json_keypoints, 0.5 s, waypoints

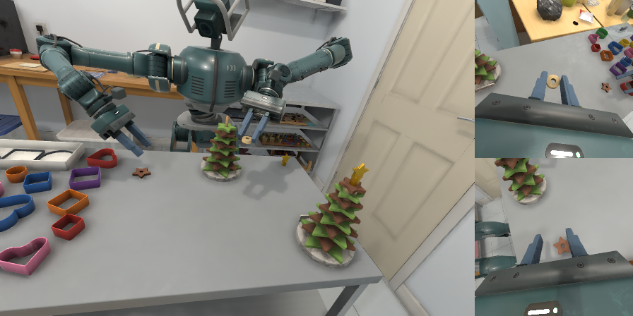R 443 -216 886, 15 70 -70, 98 -21 0, 46. L 534 58 984, 66 -46 -60, -58 -82 0, 26. Base. Camera 1021 -86 1205, -84 22 -50, 17 98 15
{"right": {"points": [425.7, -299.9, 969.6, 411.0, -209.1, 885.7, 475.9, -222.9, 885.6]}, "left": {"points": [455.7, 113.6, 1055.5, 521.2, 39.3, 984.0, 547.8, 76.9, 984.0]}, "base": [0.0, 0.0, 0.000]}

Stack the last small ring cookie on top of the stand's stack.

{"right": {"points": [439.2, -318.4, 932.3, 420.4, -229.0, 847.8, 485.9, -239.5, 848.1]}, "left": {"points": [378.7, 113.4, 1098.7, 419.0, 23.0, 1027.5, 453.8, 49.0, 1027.5]}}
